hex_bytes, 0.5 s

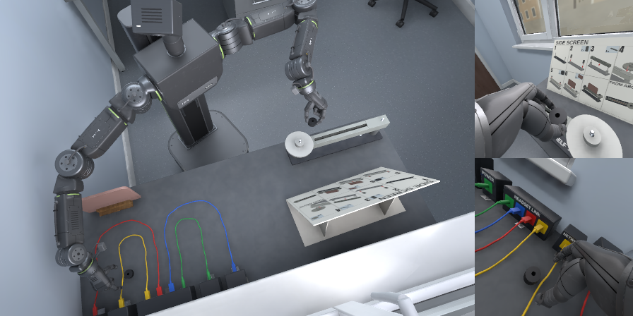R -501 1087 -16, 19 98 9, 41 0 -91, 42, tips 13 2 105, 13 76 106, 6 37 62, -8 34 56, -18 33 50. L 224 930 519, -14 86 -50, -96 0 27, 16, tips 13 -19 104, 12 -56 105, 6 -38 53, -8 -36 47, -18 -35 43. Base. Camera 1135, -6 92 38, 100 6 0

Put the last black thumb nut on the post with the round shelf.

8B97EC97E8008008009248008498008007C1800800800800800800800800800800800800800800800800FE0800800800800800800800800800800800800800800800800800800
